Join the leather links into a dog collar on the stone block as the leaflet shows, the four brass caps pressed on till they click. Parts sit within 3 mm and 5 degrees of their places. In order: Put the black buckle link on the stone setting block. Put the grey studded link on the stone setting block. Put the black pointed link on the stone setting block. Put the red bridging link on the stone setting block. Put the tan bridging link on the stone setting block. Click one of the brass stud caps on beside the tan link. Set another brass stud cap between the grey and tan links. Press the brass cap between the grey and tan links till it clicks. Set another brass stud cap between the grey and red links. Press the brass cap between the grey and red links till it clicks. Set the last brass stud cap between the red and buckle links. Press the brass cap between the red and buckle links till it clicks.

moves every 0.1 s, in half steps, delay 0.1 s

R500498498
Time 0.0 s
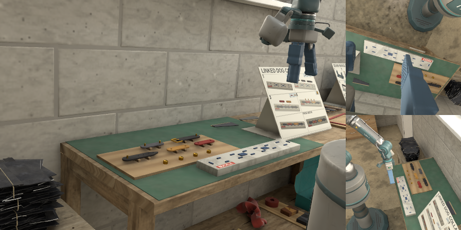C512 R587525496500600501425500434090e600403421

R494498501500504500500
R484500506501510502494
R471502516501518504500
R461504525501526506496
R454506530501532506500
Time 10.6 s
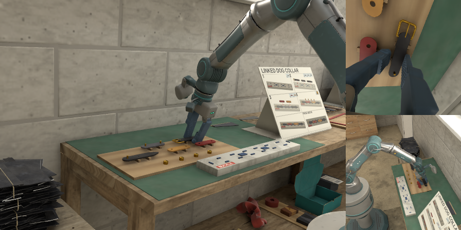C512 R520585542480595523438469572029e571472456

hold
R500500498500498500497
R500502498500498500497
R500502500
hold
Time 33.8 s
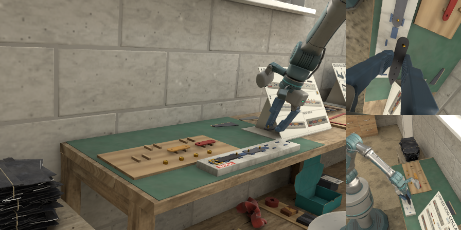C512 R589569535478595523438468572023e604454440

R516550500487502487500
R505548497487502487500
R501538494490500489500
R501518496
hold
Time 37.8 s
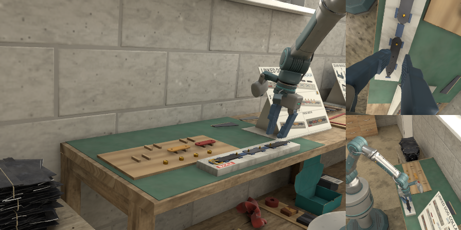C512 R588573536488598514436481575029e601458447

R388496495507500506500
R388496495507500506506
R388496493507500506500
R390496494508500508500
R390498494508500508500
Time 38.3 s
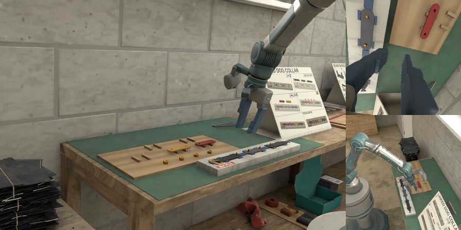C512 R559570535484597520437474574035e591457444

R392500494508500508500
R404510495
R425522496501500502503
R455532497498500500500
R483534496497500497500
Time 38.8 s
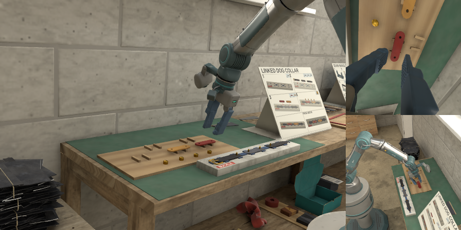C512 R533573534479595524439468572035e580460445

R497520497
hold
hold
hold
hold
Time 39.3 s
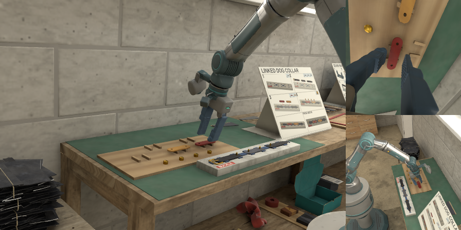C512 R530578534481595523438470573038e577463448

hold
hold
hold
R499496496
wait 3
R502508499500500500496
R502516499500500500495
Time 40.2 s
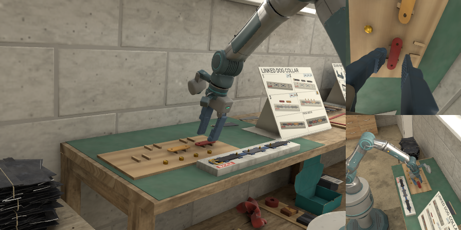C512 R530578533481595523438470573038e577463448

R502520499
R503518497
R503516497
R501510496
R504504491
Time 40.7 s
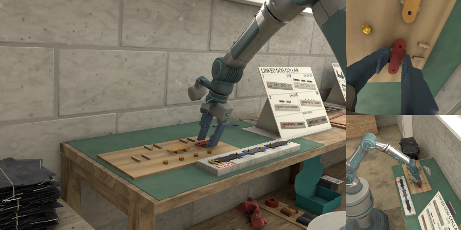C512 R531584534481595523438470573033e577465450

R510500486500500500496
R509498488
R506498491
R501500494
R500502498
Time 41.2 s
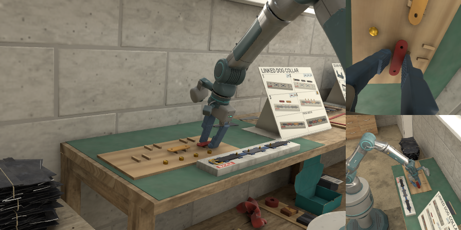C512 R532584531481595523438470573029e577464449

hold
hold
R500500498500500500492
hold
hold
hold
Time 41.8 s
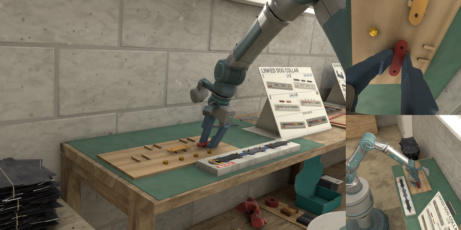C512 R532585531480595523438470573023e577464449

hold
R500500498500500500496
hold
hold
R500482498
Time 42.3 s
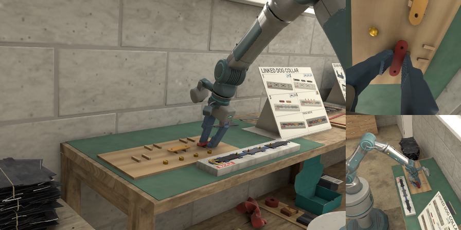C512 R532585531480595522438470573023e577464449

R501464496
R509442488
R521434474
R543450451
R562478431502498500500
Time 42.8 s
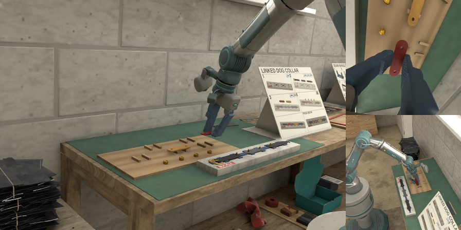C512 R536573528480595523439470573023e581459443

R572494423
R572500423
R562510431
R551522444
R531532466495498497500
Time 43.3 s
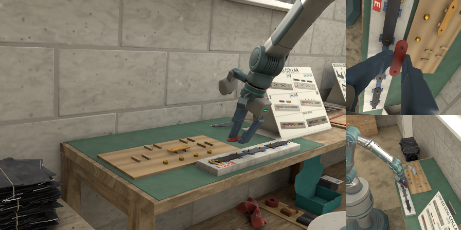C512 R554574509479595524438469572023e591449428

R514532483495498495500
R504520493
R501504496
hold
hold
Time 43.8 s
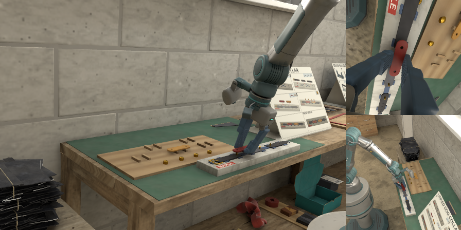C512 R557579506482596522437472572023e591450429

R499502498
R499504498498502500500
R499504496
R500504498500500500500
R500506498
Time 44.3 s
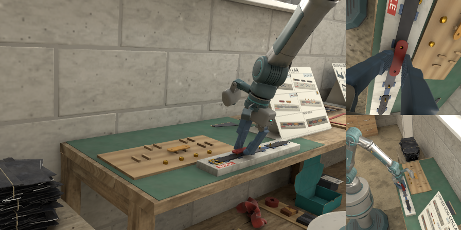C512 R556580506482596521437473573023e591450430

R500506498
R500506498
R501504496
R501502496
hold
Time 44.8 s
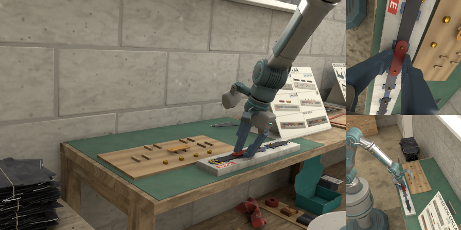C512 R557582506482596521437472573023e591451431

hold
R500500498500500500510
R500500498500500500506
hold
hold
hold
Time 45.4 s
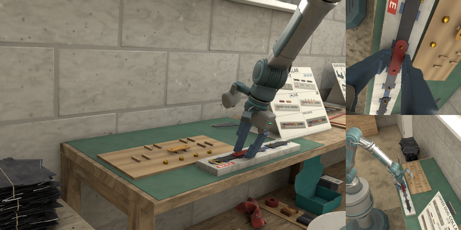C512 R556582506482596521437472573028e591451431

hold
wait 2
R501486496
R497466497
R479446501
R457442506501500502503
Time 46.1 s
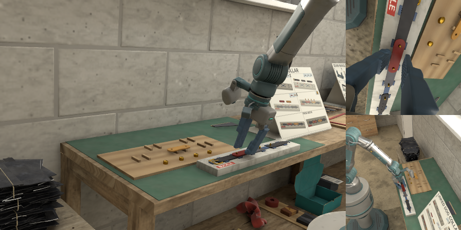C512 R556578506482596521437472573029e591450429

R427460513503500503500
R405484518503500503505
R392498519503500503500
R392498519503500503500
R393496517505500503500
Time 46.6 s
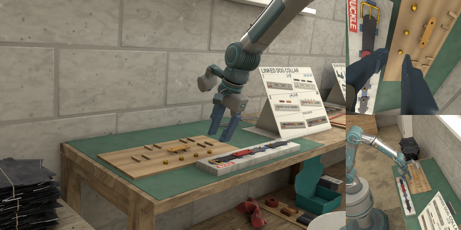C512 R533571510480595523438470572034e585451429

R395498516505500505503
R406510514
R423520512500500502500
R455530508496500499500
R483530502495500497500
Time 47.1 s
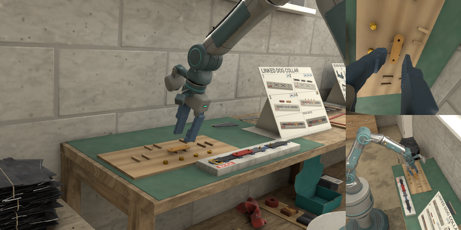C512 R508574514479595524438468572037e571458436

R496518499
R500504498
hold
R502498499
hold
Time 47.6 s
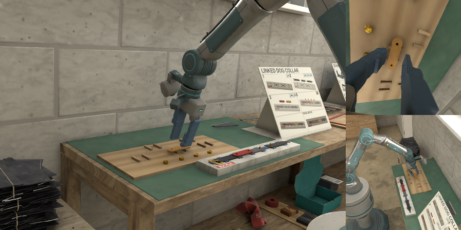C512 R507578514481596522438471573037e568461439

hold
R502506499500500500497
R504514499500500500495
R504520499
R503518497
R501516496
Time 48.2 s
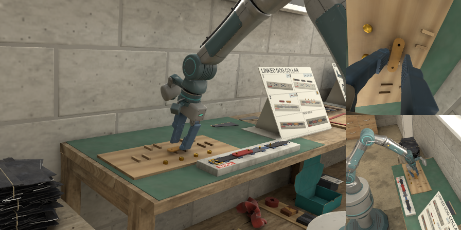C512 R508582514481596522438471573032e567462440

R501510496
R506504493
R511500488500500500496
R511498488
R506498491
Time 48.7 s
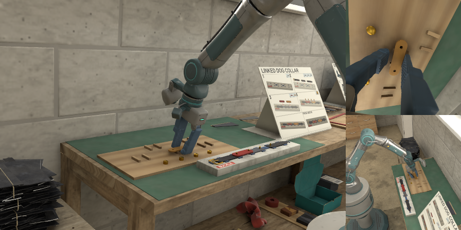C512 R509584512481596522438471573032e567462440

R503500497
R500502498
hold
R500500498
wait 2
R500500498500500500492
hold
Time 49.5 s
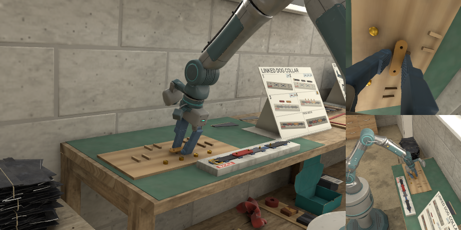C512 R509585512481596522438471573028e567462440

hold
hold
hold
R500500498500500500496
hold
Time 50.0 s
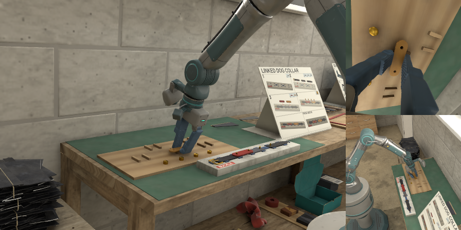C512 R509585512481596522438471573023e567462440

hold
R500484498
R500466498
R506440499
R516428502
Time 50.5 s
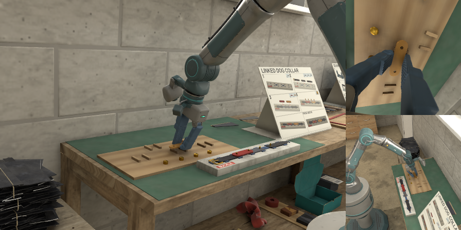C512 R509580512481596522438471573023e568461439

R548442507
R579466513
R597484517501500502500
R599494516
R599498516
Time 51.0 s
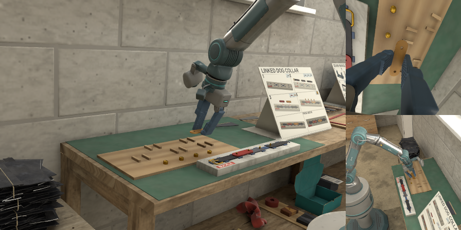C512 R527570515479595523438469572023e579454434

R599498516
R601498516502500500500
R599498516
R599498516
R599498516500500498500
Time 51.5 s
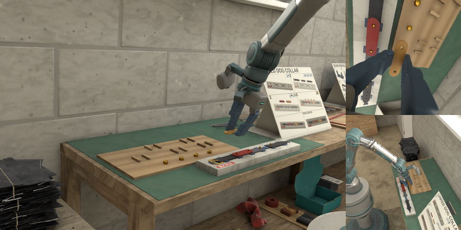C512 R554570521478595524438468572023e591451433

R597500515
R591504514
R571520511499500498500
R548536505497500495500
R524540502497500495500
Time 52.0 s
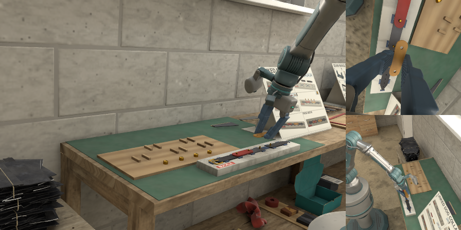C512 R577573525479595523438469572023e599452436

R509532498497500495500
R501516496
hold
hold
hold
